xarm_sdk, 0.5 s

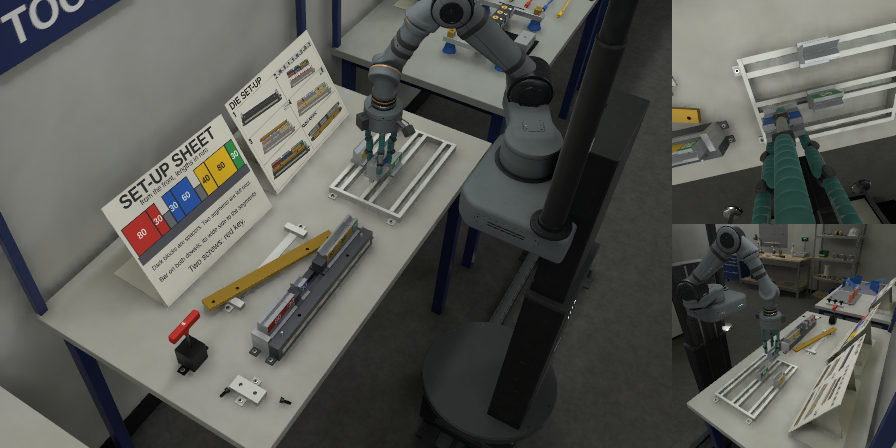R 447 7 977, 0 0 -100, 50 -86 0, 44. Base. Camera -221 1310 2295, 36 -58 -73, -85 -53 0
arm.set_servo_cartesian([447.1, 7.0, 977.2, -179.8, -0.2, 30.3])
arm.set_gripper_position(290)
base.move(0.0, 0.0, 0.0)

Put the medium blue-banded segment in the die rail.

arm.set_servo_cartesian([434.8, 136.1, 1009.3, -180.0, -0.4, 30.3])
arm.set_gripper_position(224)
base.move(0.0, 0.1, 0.0)
